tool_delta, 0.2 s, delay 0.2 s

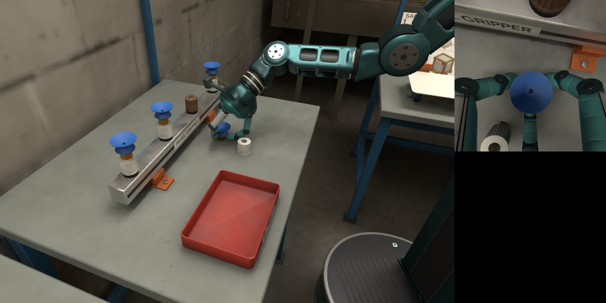R -11 454 706, -39 91 15, 63 15 76, 36, tips 0 -27 150, 22 13 150, -22 13 151. Camera 477, 1 59 80, 100 -1 0

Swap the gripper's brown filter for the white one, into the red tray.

R503499494500500500524t500489502i511506502m489506501
